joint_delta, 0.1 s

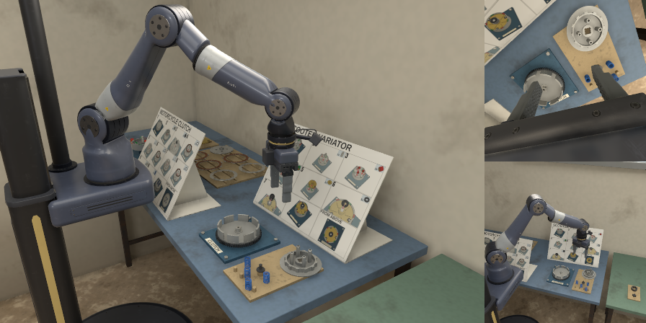R joints 53 49 68 0 64 -37, 386 -431 193, -1 1 -100, -27 -96 -1, 78. Torso joints 574. Base. Camera -159 -1182 639, 47 80 -37, 86 -51 -2

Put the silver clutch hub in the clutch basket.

R516578412497507505500 B500500500
